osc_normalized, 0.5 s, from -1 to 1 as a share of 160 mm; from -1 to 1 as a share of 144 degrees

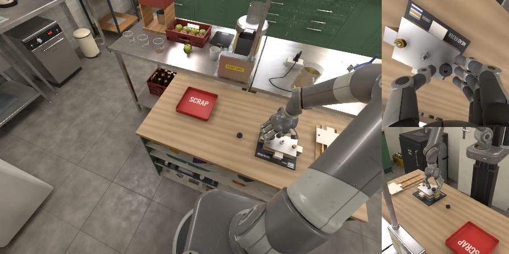R 553 -117 968, 0 0 -100, -34 94 0, 44, tips 0 -35 176, 30 31 178, 0 32 179, -30 31 178. Base. Camera 8 175 1729, 53 14 -83, 26 -97 0

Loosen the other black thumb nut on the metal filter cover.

[-0.003, 0.007, 0.006, 0.000, -0.001, -0.437, 0.44, 0.000, 0.000, 0.000, 0.000, 0.000, 0.000, 0.000, 0.000, 0.000, 0.000, 0.000, 0.000, 0.000, 0.000, 0.000]
